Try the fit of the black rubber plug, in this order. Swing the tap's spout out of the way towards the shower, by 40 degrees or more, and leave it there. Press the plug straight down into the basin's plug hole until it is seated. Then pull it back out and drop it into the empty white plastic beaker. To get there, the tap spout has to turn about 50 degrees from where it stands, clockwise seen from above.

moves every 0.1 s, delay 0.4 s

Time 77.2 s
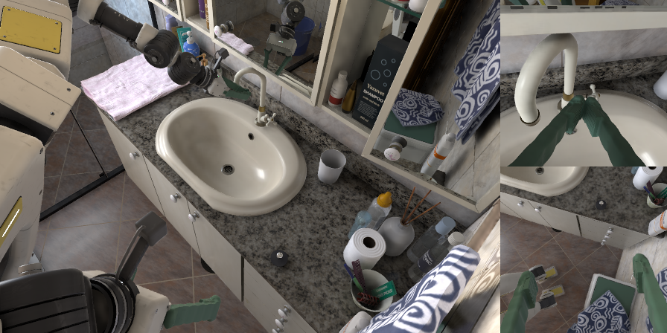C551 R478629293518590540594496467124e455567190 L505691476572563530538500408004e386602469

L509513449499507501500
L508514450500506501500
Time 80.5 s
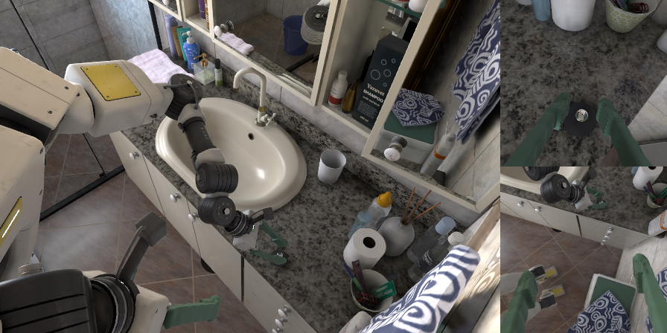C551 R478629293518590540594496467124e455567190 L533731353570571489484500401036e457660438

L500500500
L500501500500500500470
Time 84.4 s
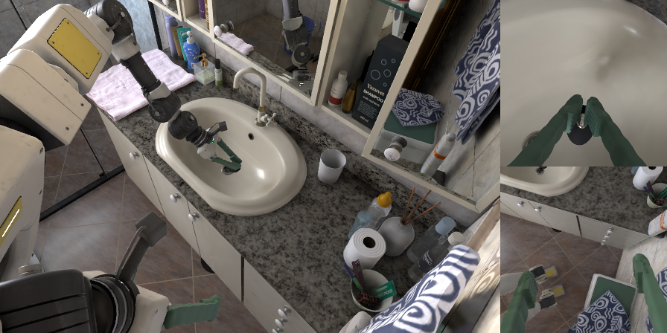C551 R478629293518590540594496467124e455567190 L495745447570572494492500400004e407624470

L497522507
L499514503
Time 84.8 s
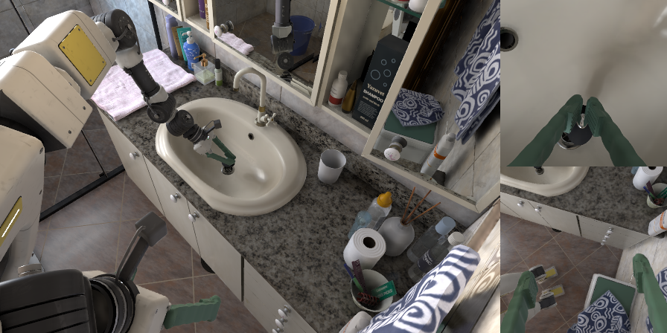C551 R478629293518590540594496467124e455567190 L490758459570572494492500400004e410632469

hold
L501500500
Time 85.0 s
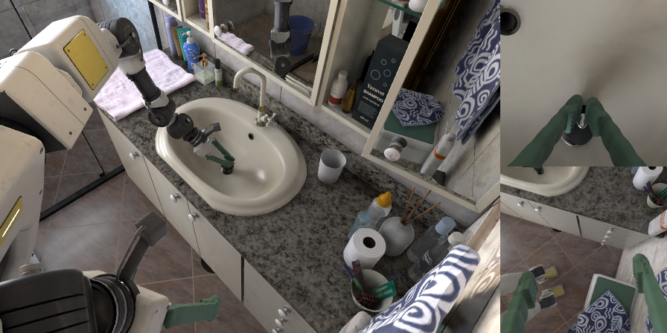C551 R478629293518590540594496467124e455567190 L490762460570572494492500400004e410635469

L501502500501499501500
L501504501e505502499
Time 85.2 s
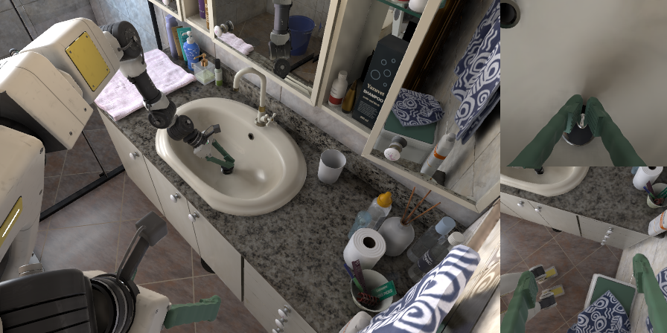C551 R478629293518590540594496467124e455567190 L489763460570572495493500400004e410636469

L501505500
L501505500
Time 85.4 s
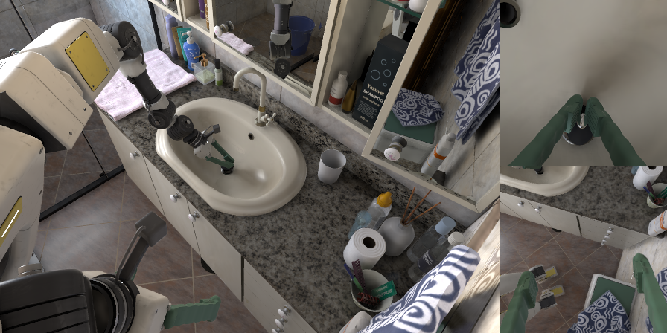C551 R478629293518590540594496467124e455567190 L489763460570572495493500400004e410636469

L499507500
L499506500
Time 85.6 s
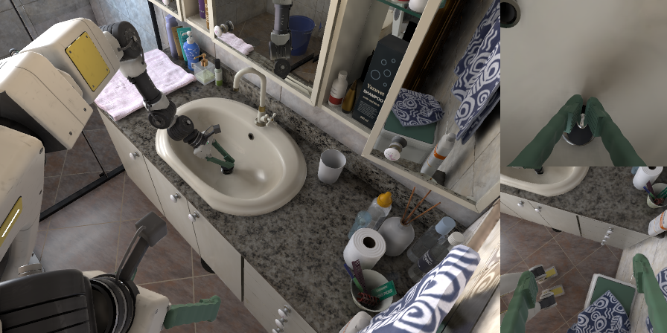C551 R478629293518590540594496467124e455567190 L490764460569572496494501400004e411636468

L499506500
L499506500
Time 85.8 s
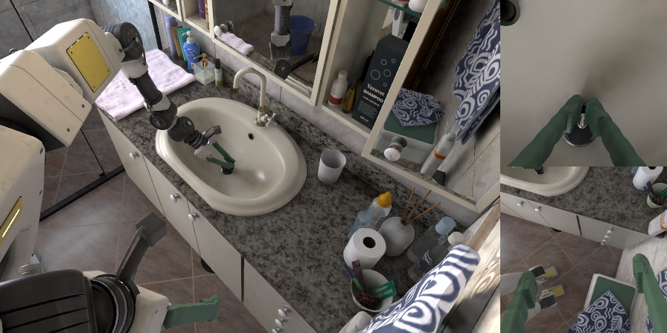C551 R478629293518590540594496467124e455567190 L490765460569572496494501400004e412637468

L499507500
L499510500
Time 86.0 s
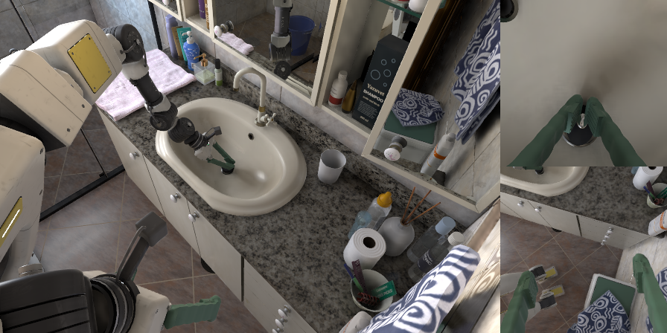C551 R478629293518590540594496467124e455567190 L490766461569572496494501400004e412638468

L499512500
L500514500
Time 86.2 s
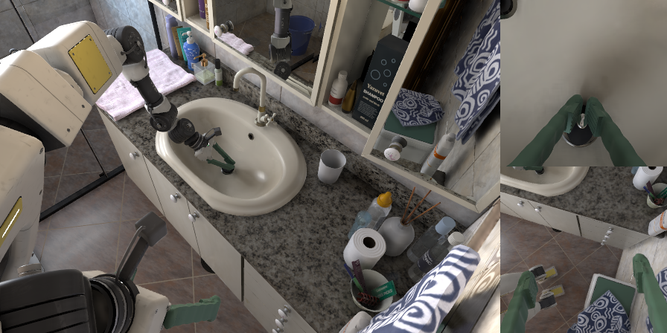C551 R478629293518590540594496467124e455567190 L490767461569572496494501400004e413639468

hold
hold
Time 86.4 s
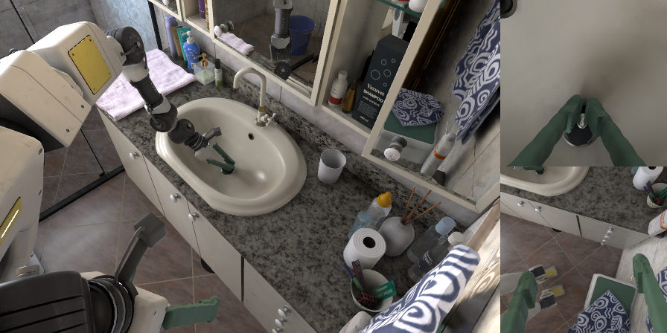C551 R478629293518590540594496467124e455567190 L490767461570572496494501400004e413639467

hold
hold
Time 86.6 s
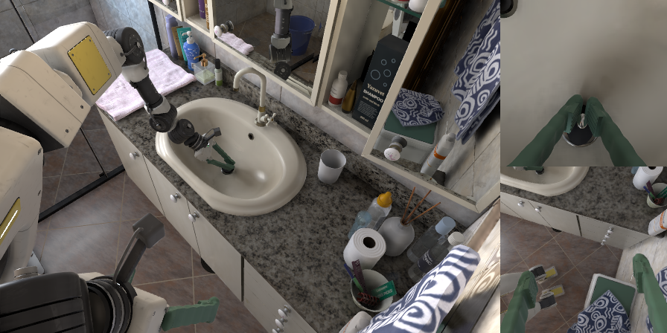C551 R477629292518590540594496467124e455567190 L490767461570572496494501400004e413640467

L500506500
L500500500500500501521
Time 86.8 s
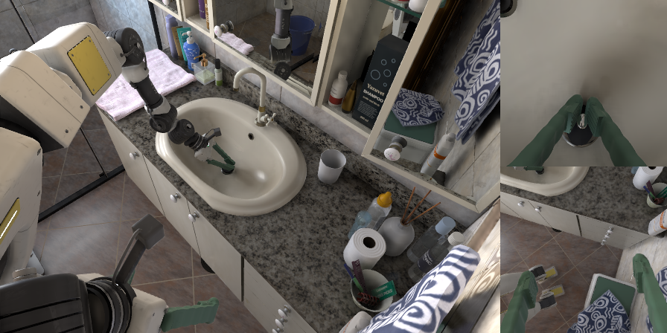C551 R478629292518590540594496467124e455567190 L490767461570572496494501400004e413640467

L500499500
hold
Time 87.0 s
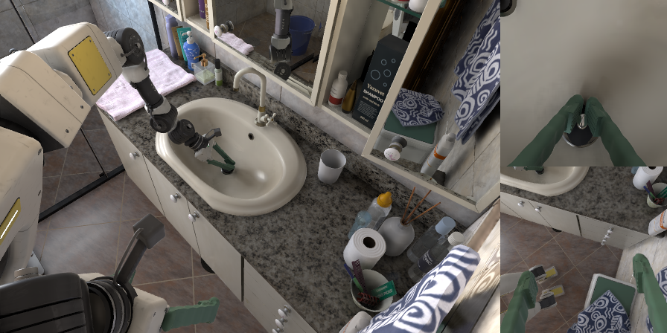C551 R478629292518590540594496467124e455567190 L490767461570572496494501400003e413640467

L500498499
hold
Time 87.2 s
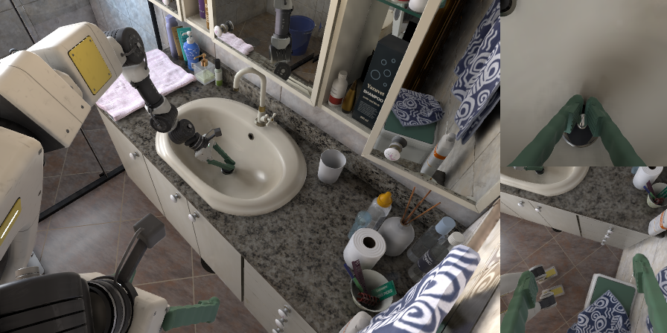C551 R478629293518590540594496467124e455567190 L490767461569572496494501400004e413639468

hold
hold
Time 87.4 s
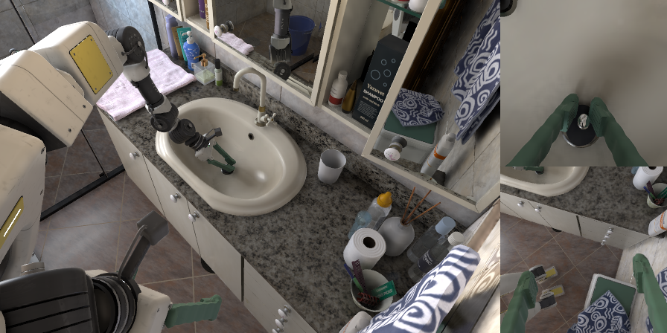C551 R478629293518590540594496467124e455567190 L490767461569572496494501400027e413639468

hold
hold
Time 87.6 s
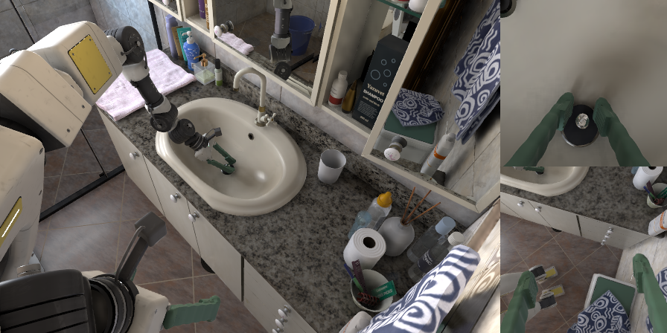C551 R478629293518590540594496467124e455567190 L490767460569572496494501400027e412639468

L499499500499501500500
L499499500499501499479
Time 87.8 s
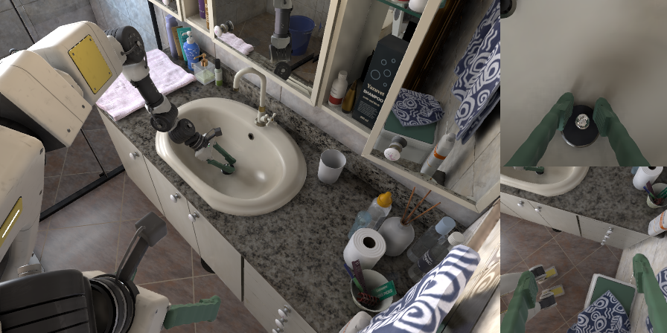C551 R478629293518590540594496467124e455567190 L490767461569572496494501400027e412639468

L499500500
hold
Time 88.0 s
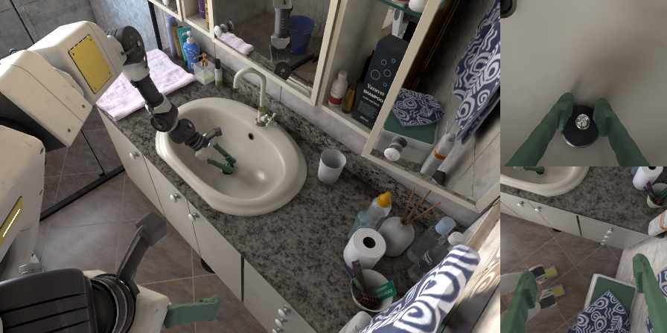C551 R478629293518590540594496467124e455567190 L490767461569572496494501400027e412639468

hold
hold
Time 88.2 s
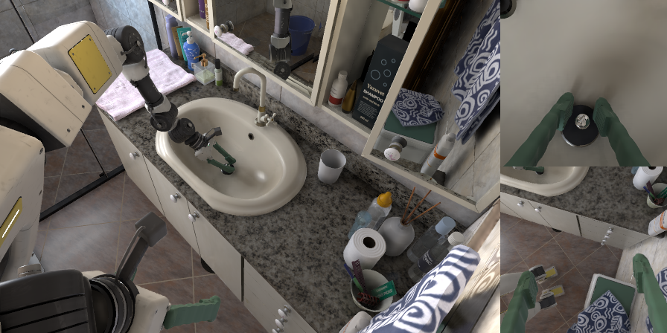C551 R478629293518590540594496467124e455567190 L490766461569572495493500400027e412638468

hold
hold
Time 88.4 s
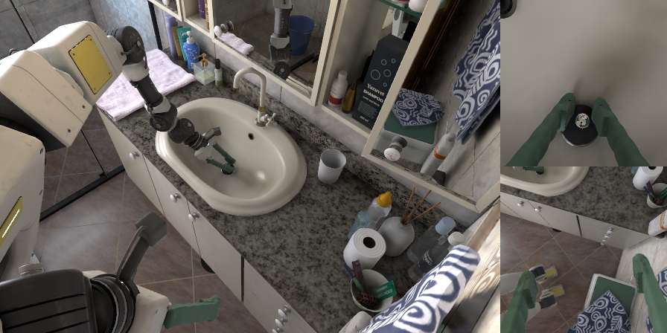C551 R478629293518590540594496467124e455567190 L490766460570572495493500400011e412639468

hold
hold
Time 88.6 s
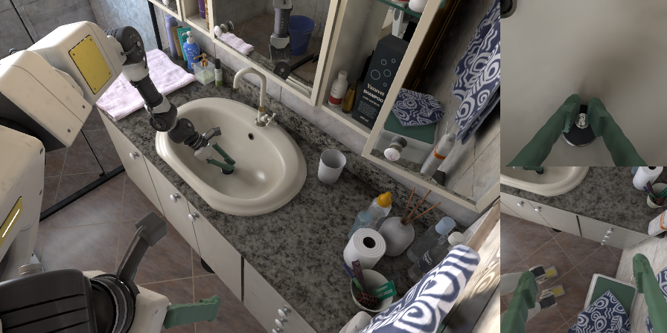C551 R478629293518590540594496467124e455567190 L490766460570572495493500400008e412639468

L500500500500500500497
L500499500
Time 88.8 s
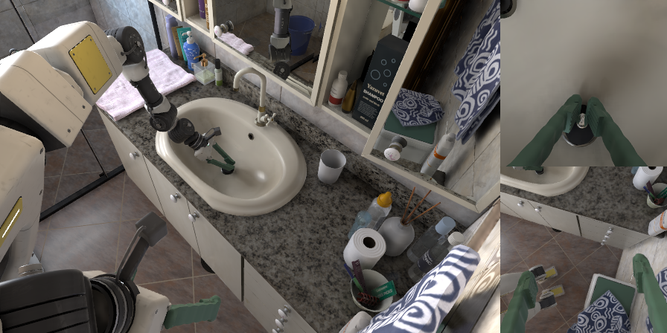C551 R478629293518590540594496467124e455567190 L490766460570572495493500400006e412639468

L500494500
L500487500
L500477500
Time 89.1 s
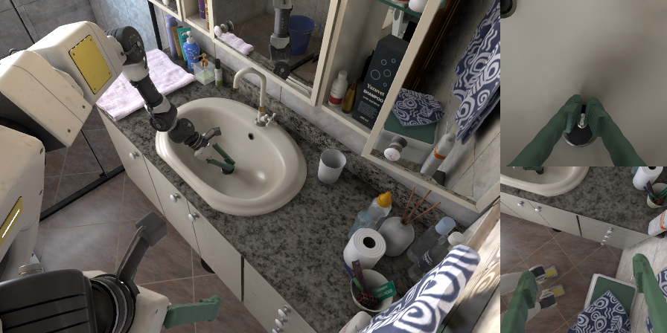C551 R478629293518590540594496467124e455567190 L490766460570572495493500400005e412639468

L501471499500499501500
L508465498500498501500
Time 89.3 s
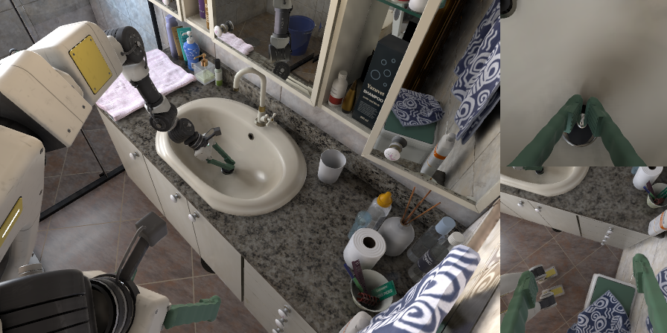C551 R478629293518590540594496467124e455567190 L490766460569572495493500400004e412638468

L515461496501497500500
L521457494501496499500
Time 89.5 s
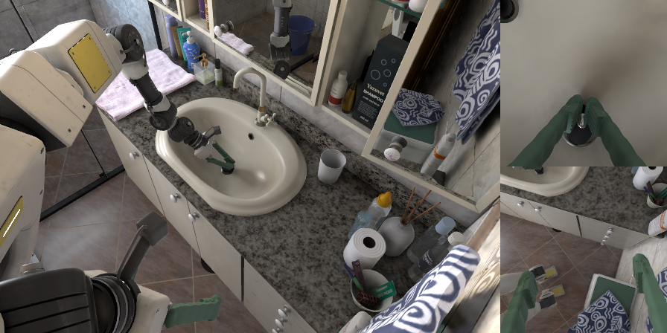C551 R478629293518590540594496467124e455567190 L490763461570572495493500400003e411634469

L525456492500495498500
L528456491500494498500
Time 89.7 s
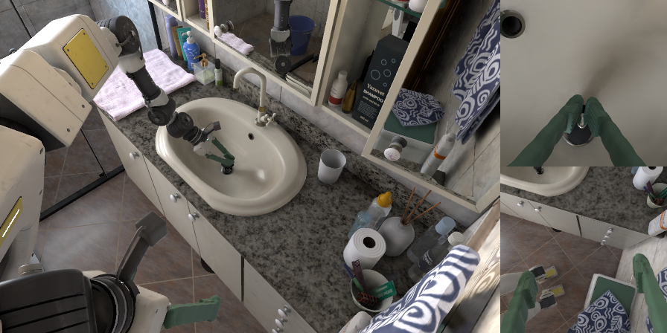C551 R478629293518590540594496467124e455567190 L491755460569572496494500400003e408627470

L530457490500493498500
L534460489500492498500
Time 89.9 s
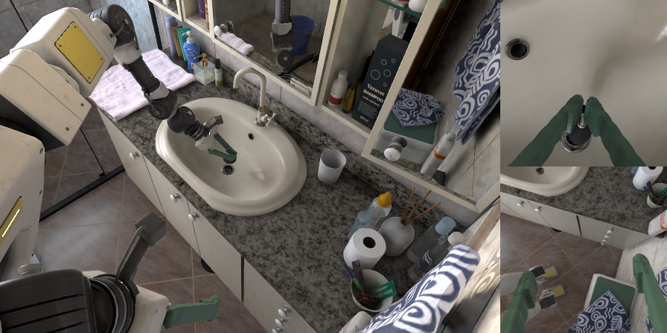C551 R478629293518590540594496467124e455567190 L494746459570572499497501400003e406621471

L537465487501491497500
L541470485501489497500
